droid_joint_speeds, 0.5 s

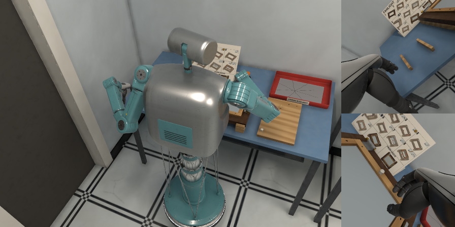R joints 34 31 -48 103 24 -70 34, 490 -136 146, 1 0 -100, 96 29 1, 29, tips 15 25 124, 24 69 125, 6 69 125. L joints -33 9 71 130 67 -89 -38, 151 490 196, 0 0 -100, -100 0 0, 96, tips 15 12 123, 21 -106 124, 4 -106 125. Torso joints 426. Base. Camera -910 -423 1401, 60 35 -72, 41 -91 -9

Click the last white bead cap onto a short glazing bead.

[-0.57, 0.69, 0.32, 0.59, 0.03, 0.14, 0.31, 0.70, 0.000, 0.000, 0.000, 0.000, 0.000, 0.000, 0.000, 0.000, 0.000, 0.00, 0.00, 0.00, 0.00, 0.00, 0.00, 0.00, 0.00, 0.000, 0.000, 0.000, 0.000, 0.000, 0.000, 0.000, 0.000, 0.000, 0.000, 0.000, 0.000, 0.000]
